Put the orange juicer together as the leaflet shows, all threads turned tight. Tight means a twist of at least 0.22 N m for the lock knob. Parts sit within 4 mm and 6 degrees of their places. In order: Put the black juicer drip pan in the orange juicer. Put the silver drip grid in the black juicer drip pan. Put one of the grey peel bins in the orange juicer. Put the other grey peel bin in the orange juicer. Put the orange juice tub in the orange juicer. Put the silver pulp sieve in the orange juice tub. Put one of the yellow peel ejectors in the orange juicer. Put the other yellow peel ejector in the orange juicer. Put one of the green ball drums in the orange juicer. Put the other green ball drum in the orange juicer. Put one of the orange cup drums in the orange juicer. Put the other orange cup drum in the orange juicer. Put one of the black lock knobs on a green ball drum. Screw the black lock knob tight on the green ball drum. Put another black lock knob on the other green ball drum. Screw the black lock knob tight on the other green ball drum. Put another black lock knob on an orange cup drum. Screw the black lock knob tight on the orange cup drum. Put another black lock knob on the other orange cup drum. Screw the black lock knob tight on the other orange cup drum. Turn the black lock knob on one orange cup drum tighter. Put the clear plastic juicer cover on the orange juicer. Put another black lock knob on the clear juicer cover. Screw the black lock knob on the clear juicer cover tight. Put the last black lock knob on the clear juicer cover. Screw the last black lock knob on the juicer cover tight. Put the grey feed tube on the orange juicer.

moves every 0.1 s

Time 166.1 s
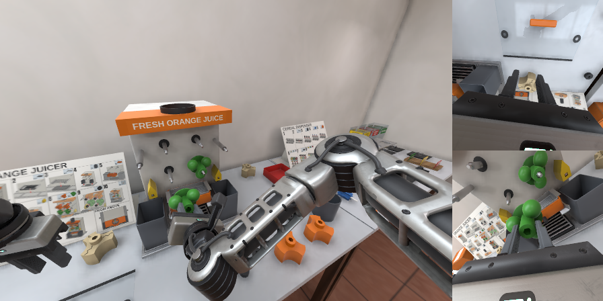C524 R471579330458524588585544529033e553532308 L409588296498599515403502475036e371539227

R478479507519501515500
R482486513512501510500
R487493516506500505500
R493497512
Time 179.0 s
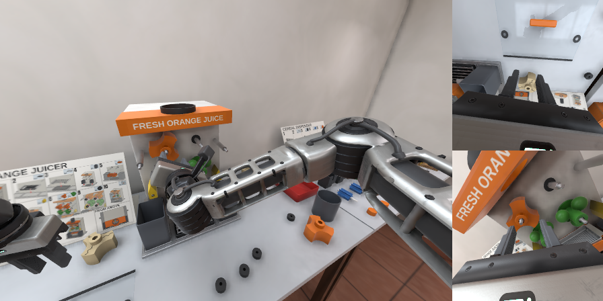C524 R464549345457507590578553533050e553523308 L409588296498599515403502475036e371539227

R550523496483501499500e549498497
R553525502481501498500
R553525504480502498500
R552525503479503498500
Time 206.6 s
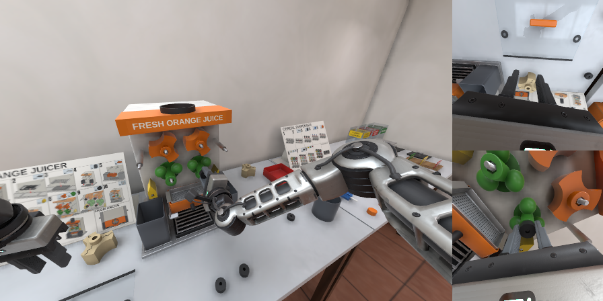C524 R480573364458500591533407516029e563534308 L409588296498599515403502475036e371539227

R499501498477500550500
R498501498477499550500e515533495
R498501498477499550500
R498501498477499550500
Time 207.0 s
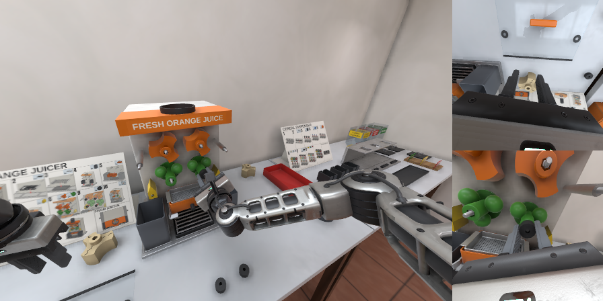C524 R480573364458500591584463539029e570548306 L409588296498599515403502475036e371539227

R498501498476499550500e508529492
R498501498476499550500
R497501498477499550500
R497500498477499550500
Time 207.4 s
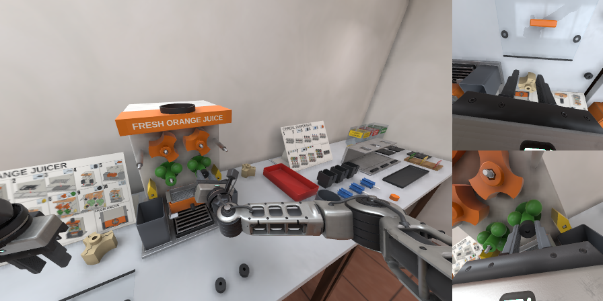C524 R480573364458499591585534540029e573561302 L409587296498599515403502475036e371539227

R497500498476499549500
R497500498476499550500e499528486
R497500497477499550500
R497500497477499550500
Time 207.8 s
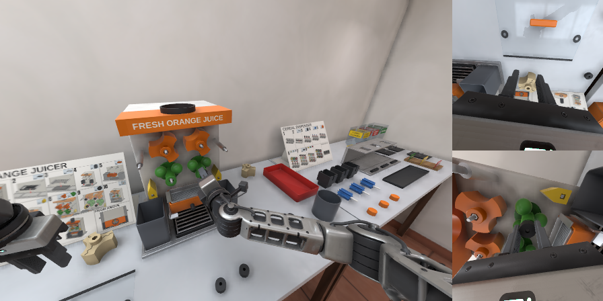C524 R480573364458500591528595513029e573574296 L409588296498599515403502475036e371539227

R497500497477499550500
R497500497477499550500
R496500497477499550500e487527479
R496499497477499551500e485526478
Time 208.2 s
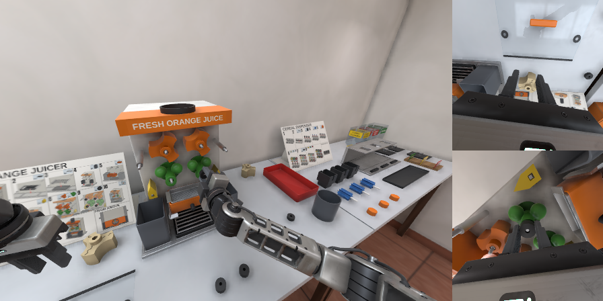C524 R480573364458501591456587479029e569587287 L409588296498599515403502475036e371539227

R496499497477499551500e481527476
R496499497478499551500e477526473
R496499497478499550500
R496499497477499550500
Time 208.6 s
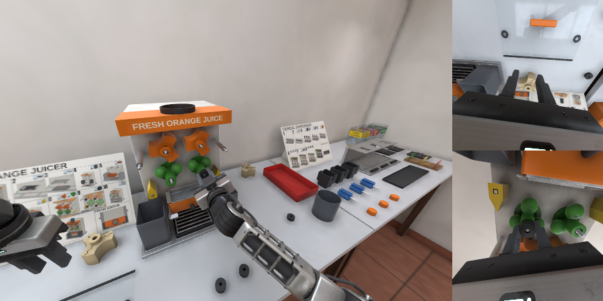C524 R480574364458500591412524459029e560597277 L409588296498599515403502475036e371539227

R496499497477499551500
R496498497479499547500
R496499497487499530500
hold
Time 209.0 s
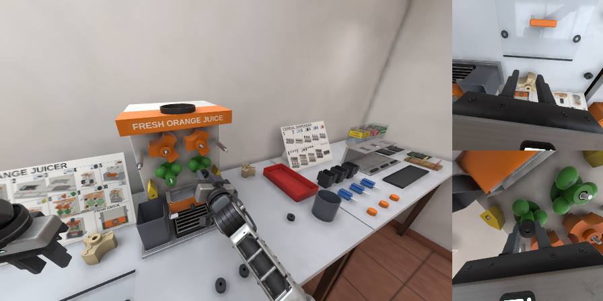C524 R481574364458500591415465461029e549603266 L409588296498599515403502475036e371539227

hold
R495499497500499501513
hold
hold
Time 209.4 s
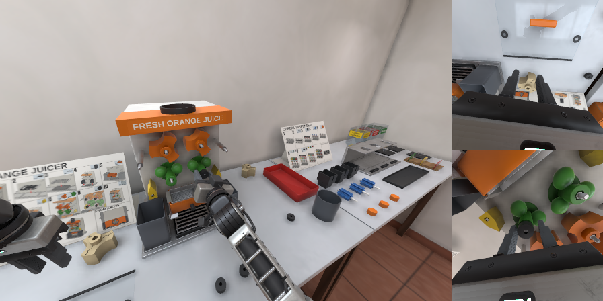C524 R480574364458500591415464460042e548603266 L409588296498599515403502475036e371539227

hold
R499499500502500496500
R499499500510500480500e515495513
R500500500518500462500
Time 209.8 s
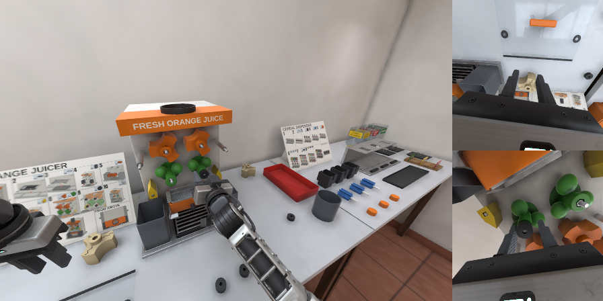C524 R480573364457500590410486458042e550602268 L409588296498599515403502475036e371539227

R500500500522500453500
R500500500523500452500
R500500500523500452500
R501501500522501452500e524476527
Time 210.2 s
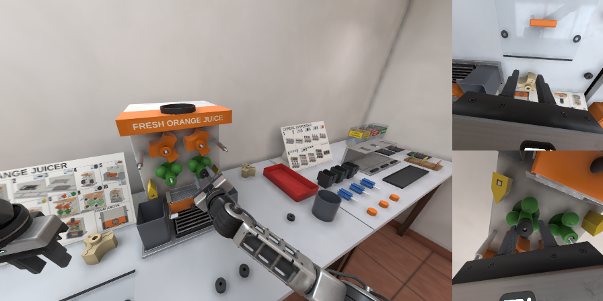C524 R479573364457500590428561466042e562595279 L409588296498599515403502475036e371539227

R501501500522501452500
R500500501522500452500
R500500500522500452500
R500501500522500452500
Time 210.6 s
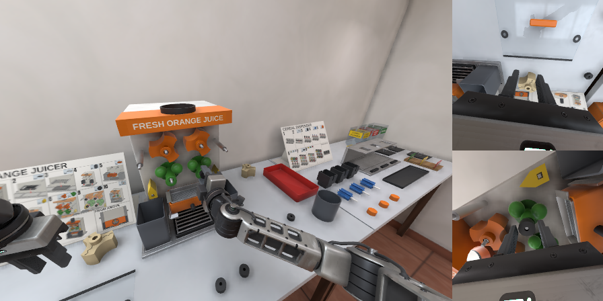C524 R480573364458500591480598491042e570584289 L409588296498599515403502475036e371539227

R500501500522500452500e510470520
R501500501523500452500
R501500501523500452500
R500501500522500452500
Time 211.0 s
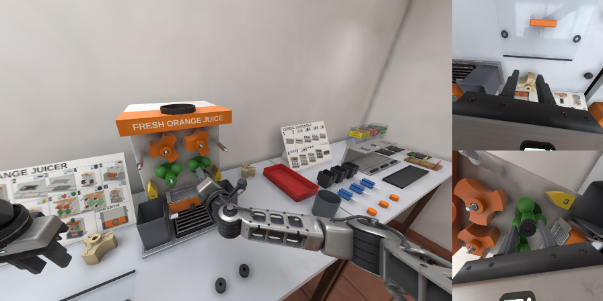C524 R480574364457499590556578527042e573572297 L409588296498599515403502475036e371539227

R499500500522500452500e500469516
R500500500522500452500
R501500500522501452500
R501500500522501452500
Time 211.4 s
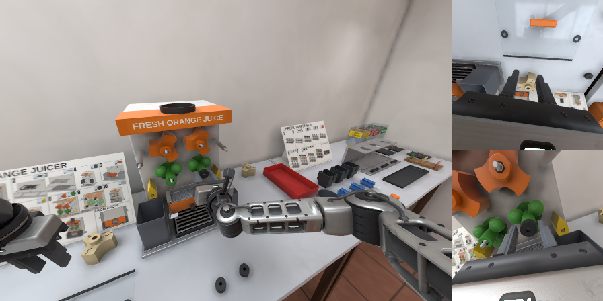C524 R480573364458500591590510542042e573559303 L409587296498599515403502475036e371539227

R499500500522500452500e493468510
R499500500522500452500
R500500501523500452500
R501500501523500451500
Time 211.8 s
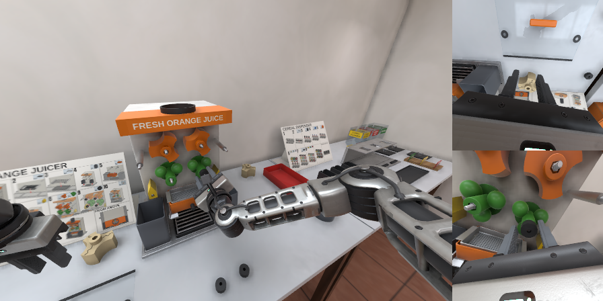C524 R480573364457499590570436532042e569546307 L409588296498599515403502475036e371539227

R501500500522500451500e486466505
R500499500522500452500
R500499500522500452500
R500500500522501452500
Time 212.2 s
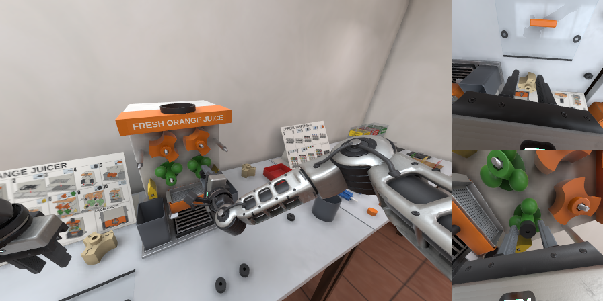C524 R480573364457500590516402507042e562532308 L409588296498599515403502475036e371539227

R500500500522501452500e473469498
R500500501521501455500
R500500501513500472500
R500500500504500490500
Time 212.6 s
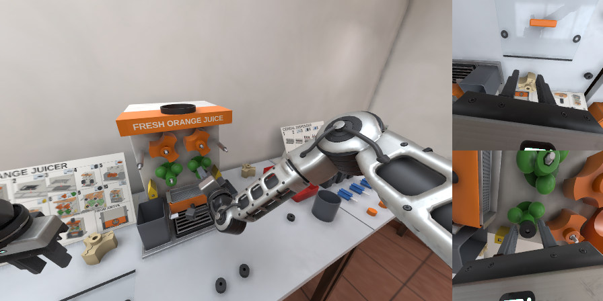C524 R480573364457500590457412480042e553521307 L409588296498599515403502475036e371539227

hold
hold
R500500500500500501460
R500501500500500501460
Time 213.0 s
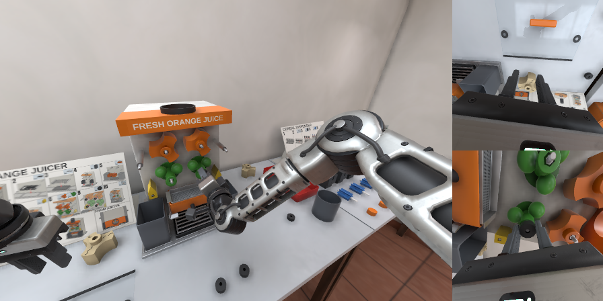C524 R480573364457500591457412480030e553521307 L409588296498599515403502475036e371539227

R500500500500500500470
hold
R500500500499500503500
R500500500491500520500
R499500500482500538500
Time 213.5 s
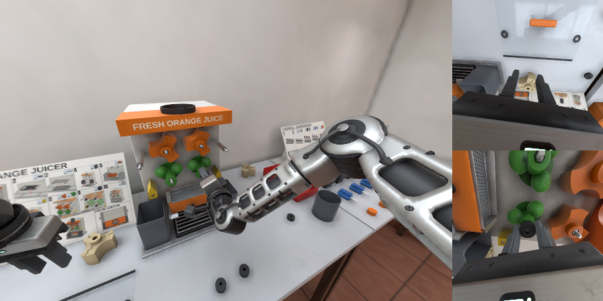C524 R480573364458500591475404488030e555523308 L409588296498599515403502475036e371539227

R499500499478500547500
R499501499478500548500
R499501499478499548500
R499501499478499549500e516529498
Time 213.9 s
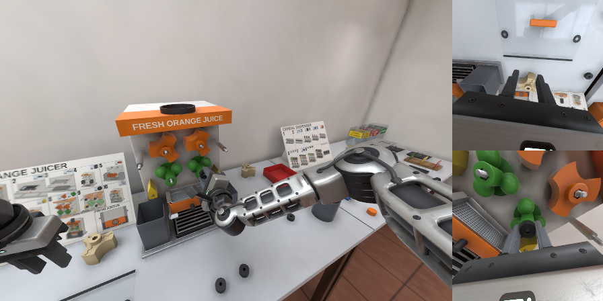C524 R480573364457500591545413521030e565536308 L409588296498599515403502475036e371539227

R499501499478500549500
R498501499477500548500
R498501499477500548500
R498501498478500548500
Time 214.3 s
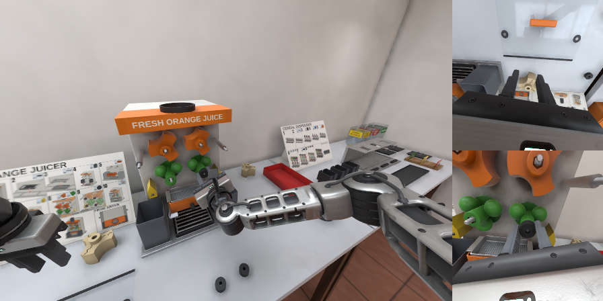C524 R480572364458500591588474541030e571549306 L409587296498599515403502475036e371539227

R498501498478500548500
R497501498477499548500e504529490
R497501498477499548500
R497501498477499548500
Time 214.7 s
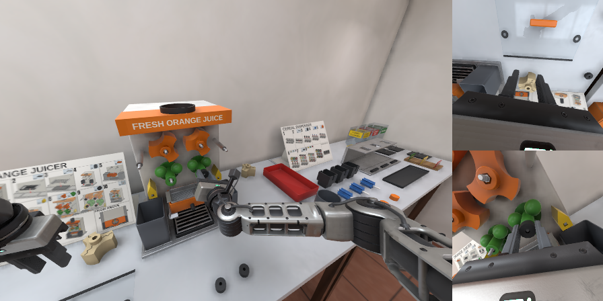C524 R480573364458500591578551536030e573562302 L409587296498599515403502475036e371539227

R497501498478499548500e499529487
R497500498478499549500
R496500498478499549500
R496500498478499549500
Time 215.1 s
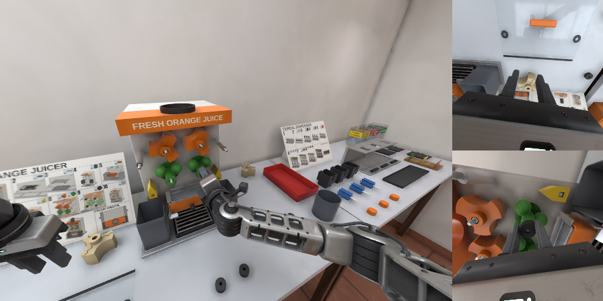C524 R480573364458500591522597510030e572575295 L409587296498599515403502475036e371539227

R496500498478499549500e491528482
R496500498478499549500e489526481
R496499498478499548500
R496499498478499548500
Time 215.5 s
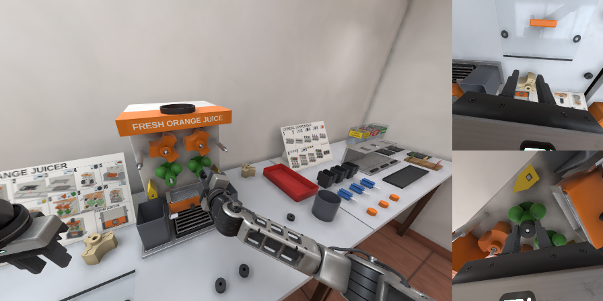C524 R480573364458501591453586478030e569587287 L409588296498599515403502475036e371539227

R495499497478499549500
R495499497478499549500
R495498498478499549500e475522475
R495498498478499549500e473519475
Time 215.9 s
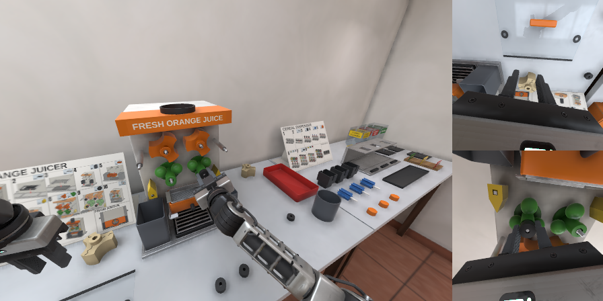C524 R480574364458501591412523459030e560597277 L409588296498599515403502475036e371539227

R495498498478500549500e469517473
R495498498480500546500
R495498498488500529500
R496498498495499511500
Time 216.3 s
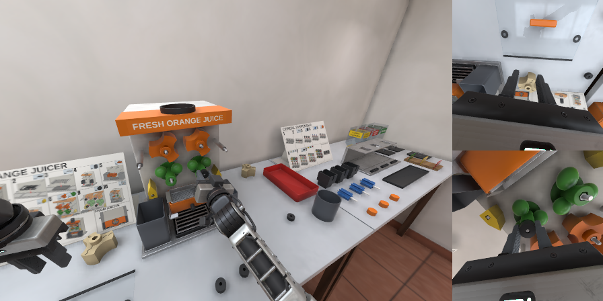C524 R481574364458500591414466461030e549602267 L409588296498599515403502475036e371539227

R495498498499499502500
hold
hold
R495498498500499499512
hold
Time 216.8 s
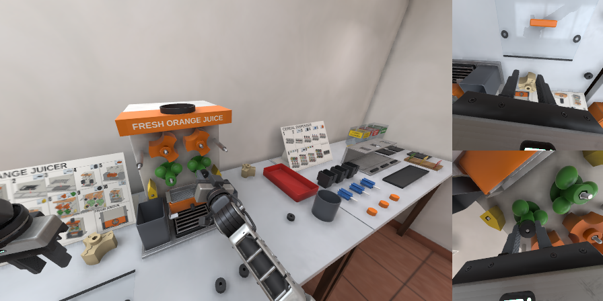C524 R481574364458500591415465461030e549602267 L409588296498599515403502475036e371539227

hold
hold
R500500500502500497500
R500500500510500481500
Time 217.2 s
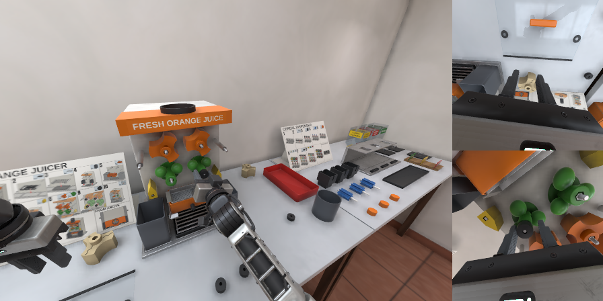C524 R480573364457500591414468460042e549602267 L409588296498599515403502475036e371539227

R500500499518500462500
R500500500522500454500
R500500500522500453500e529481528
R500501500522501452500
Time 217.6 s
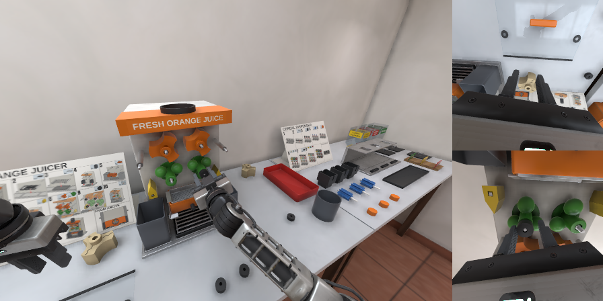C524 R479573364457500590415535460042e560597277 L409588296498599515403502475036e371539227

R500501500522501452500
R500501500522500453500
R500500500520500456500e518475523
R501500500513500472500
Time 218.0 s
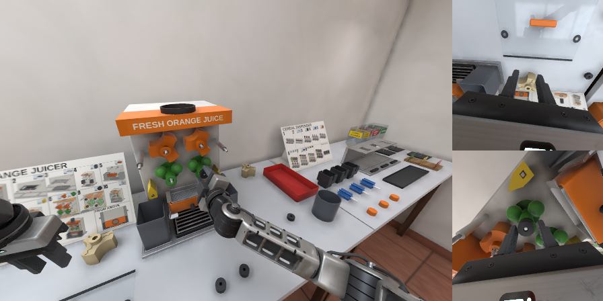C524 R479573364458500591461590482042e568587287 L409588296498599515403502475036e371539227

hold
hold
R499500500
R499500500500500500460
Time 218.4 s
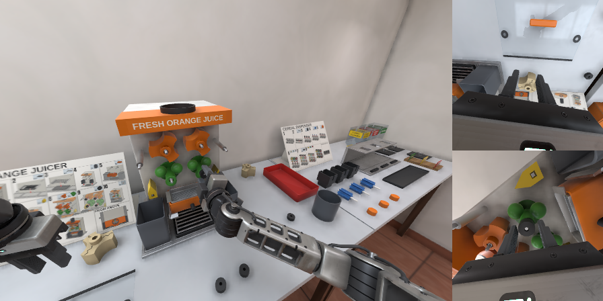C524 R480573364458500591469594486042e569585289 L409588296498599515403502475036e371539227

R500500500500500500460
R500501500499500500469
hold
R499501500498500503500
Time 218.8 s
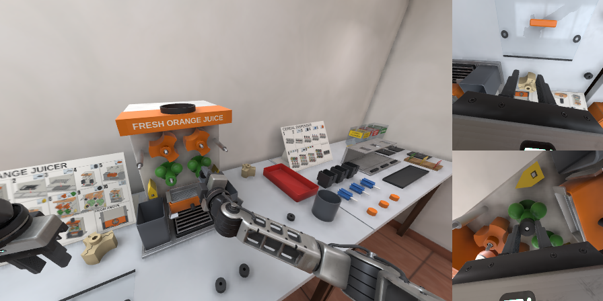C524 R480573364458500591469594486030e569585289 L409588296498599515403502475036e371539227

R499501500492499517500
R499501500485499531500
R499501500482499538500
R499501499481499539500e485519481
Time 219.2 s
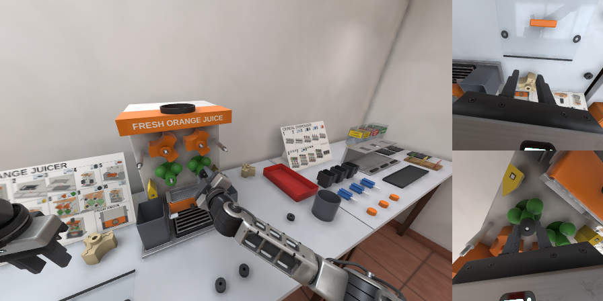C524 R480573364458499591432567469030e565591283 L409587296498599515403502475036e371539227

R498502499481499540500
R498502499482499537500
R497503499488499523500
R497503499495499509500
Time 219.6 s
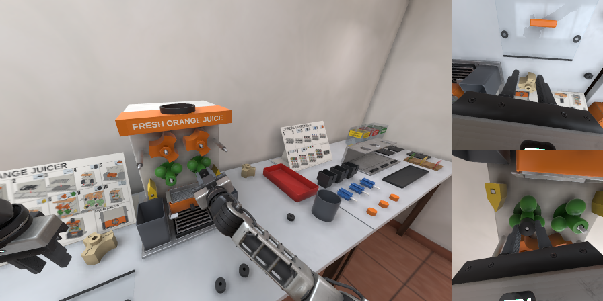C524 R480573364458499591413527460030e559598276 L409588296498599515403502475036e371539227

hold
hold
R496503499495499509500
R496503499492499515500e493504494
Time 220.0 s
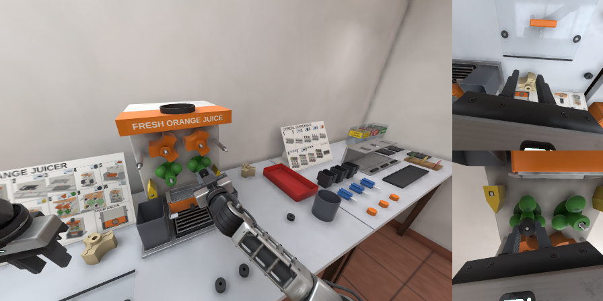C524 R480572364458499591411522459030e557598275 L409588296498599515403502475036e371539227

R496503499494499512500
hold
hold
R496503498498499502512 L499500500500500500508
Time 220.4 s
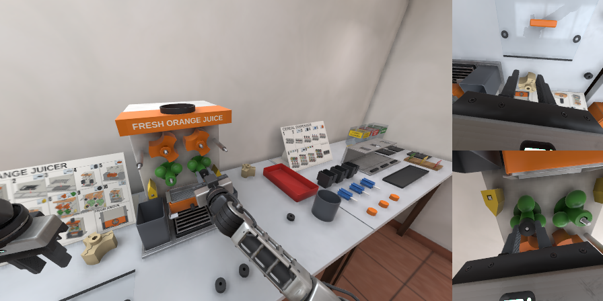C524 R480573364458499591410512458035e557599274 L409588296498599515403502475038e371539227

hold
R500499498 L497501500500498500500
R506499487 L483507499499487498500
R515500476499500500500 L466513498498475496500
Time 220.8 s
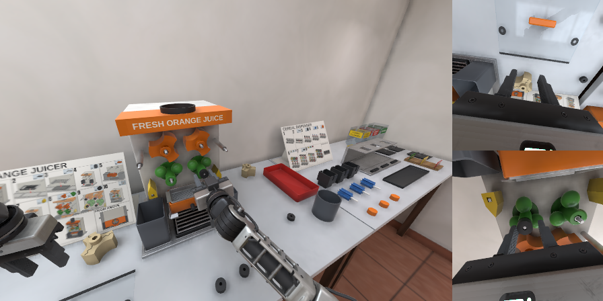C524 R481573360457500590410510458042e558600272 L404590296498599514407503463044e371539225

R527503471495500496500 L458516497498468495500
R538506472490500492500 L457516497498467496500
R546509475485500489500 L457516497498468497500
R550510478482500487500 L456515496498468497500
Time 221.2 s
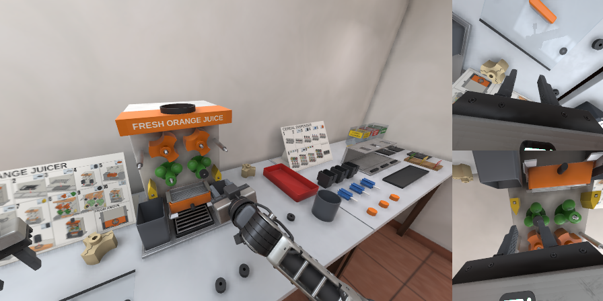C524 R498576348459521589412514455042e574599269 L385597294499600510436507424044e371535219

R552510480480500486500e548476508 L456515496498468497500
R553510480480500485500 L457516497498468497500
R554510479480499485500 L457516498498468498500
R554510478480498486500 L457516497498468498500
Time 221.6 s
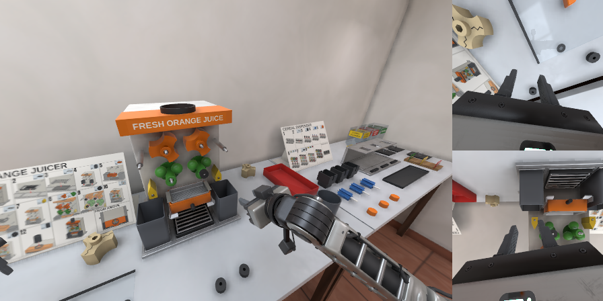C524 R521580339465553577416519449042e594589271 L366603293499600506479506402044e371535219

R554509477480498486500 L457515497498468498500
R555509477480499486500 L458516498498468499500
R555509477479498486500 L457516498498468499500
R555508477479498487500 L458516497498468499500
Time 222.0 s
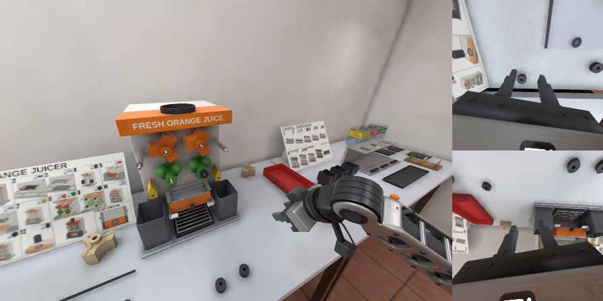C524 R543584329476579557422519441042e610575267 L347610292500600503527502404044e371539223

R555507476479498487500 L460519498498470500500
R556507476479498487500 L465523498498474500500
R554506476479497488500 L478524499499484500500
R551505477480497489500 L490521500499493501500
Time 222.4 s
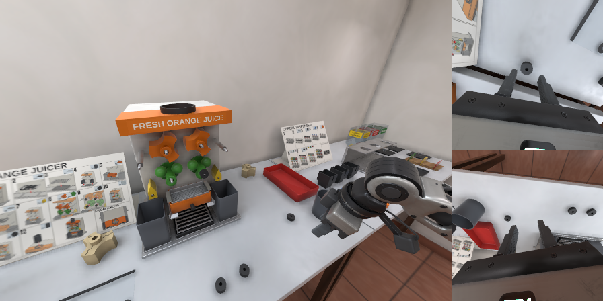C524 R566587319490595530427513433042e622561259 L335620291501600500556500417044e372546231

R543504481484498491500 L497513500
R531503487489499493500 L499506501
R517501493494500496500
R506500497497500499500 L501500500500500500500
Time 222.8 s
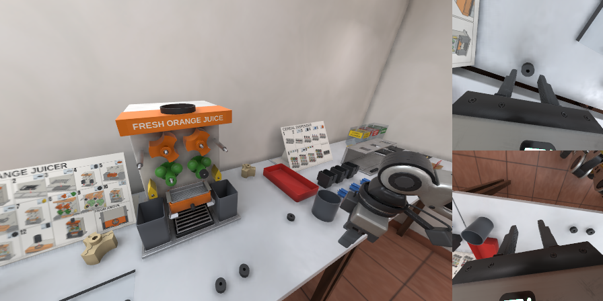C524 R577588314498599516429510430042e626553254 L335622291500600500557500418044e373548233

hold
L500500500
hold
L500502500500499500500
L500510500500494500500
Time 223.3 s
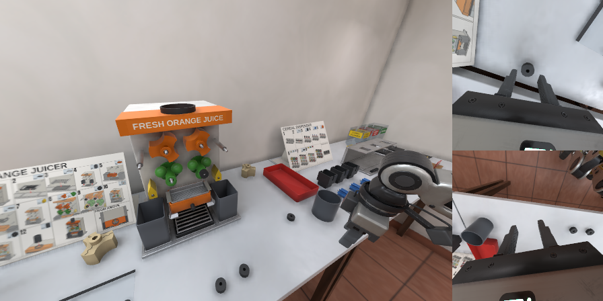C524 R577588314498599515429509430042e626553254 L335623291500600500558500418044e373548233

L500519499500490500500
L500523500501492500500
L500520500501496500500
L500511500
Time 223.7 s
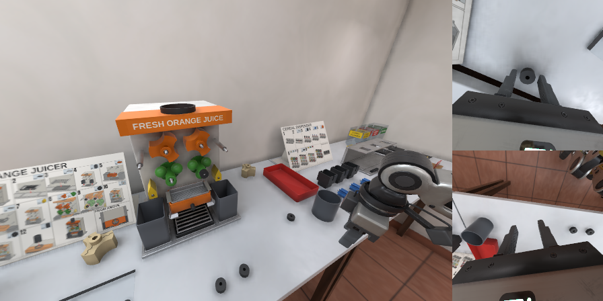C524 R577588314498599515429509430042e626553254 L335630291500600500566500425044e374552235

L500503500e500498501
Le499496501
hold
hold
